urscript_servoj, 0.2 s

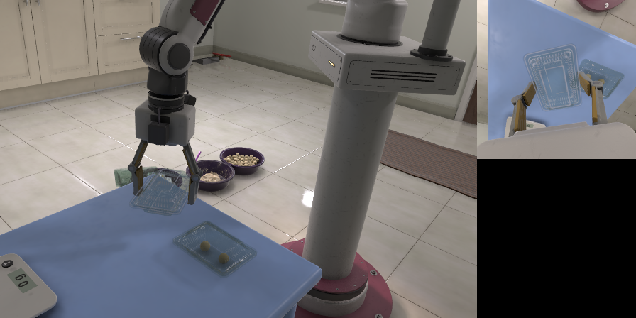R joints -36 70 75 0 34 -41, 515 353 619, 1 0 -100, -97 23 -1, 98. Camera 454 1054 1047, -10 -89 -44, -99 7 8
servoj([-0.6221, 1.2303, 1.3094, -0.0084, 0.5950, -0.7100])
rq_move(81)

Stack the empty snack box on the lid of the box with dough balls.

servoj([-0.6620, 1.1969, 1.3551, -0.0070, 0.5819, -0.8718])
rq_move(85)
